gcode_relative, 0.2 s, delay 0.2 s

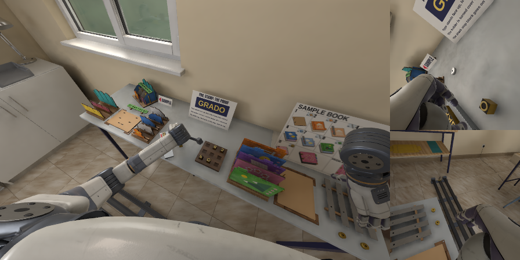R 298 -431 1007, 30 -27 -92, -86 -49 -14, 96, tips 15 -12 123, 21 106 124, 4 106 125, -13 107 122, -28 104 102. L 540 200 824, -2 40 -92, -100 -7 -1, 17, tips 15 -24 124, 15 -69 125, 6 -43 74, -10 -40 66, -21 -39 60. Base. Head 10 50. Camera 126 13 1427, 63 11 -77, 17 -99 0

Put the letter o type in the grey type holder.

T2 G91 G1 X0.0 Y-4.4 Z-0.6 A3.2 B-0.1 C-7.6 S16.9
